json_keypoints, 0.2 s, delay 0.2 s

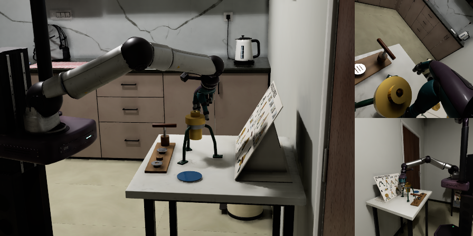R 416 475 162, -1 1 -100, -62 78 1, 96, tips 8 -11 122, 24 99 125, 6 100 125, -10 40 66, -22 39 59. Base. Camera 1043 -1084 630, -41 87 -28, 91 42 -3
{"arm": {"points": [417.4, 473.8, 282.1, 452.1, 429.3, 161.3, 380.1, 520.2, 162.8], "thumb": [7.8, -11.3, 122.0], "index": [23.8, 99.3, 125.5], "middle": [6.4, 100.0, 125.2], "ring": [-9.7, 40.2, 66.0], "little": [-21.6, 39.3, 59.3]}, "base": [0.0, 0.0, 0.000]}

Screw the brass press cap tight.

{"arm": {"points": [411.6, 430.3, 282.0, 446.9, 387.7, 161.3, 374.0, 474.9, 162.7], "thumb": [20.6, -8.7, 123.8], "index": [23.8, 99.8, 125.3], "middle": [6.3, 100.2, 125.1], "ring": [-9.8, 40.8, 65.4], "little": [-21.0, 39.0, 59.5]}}
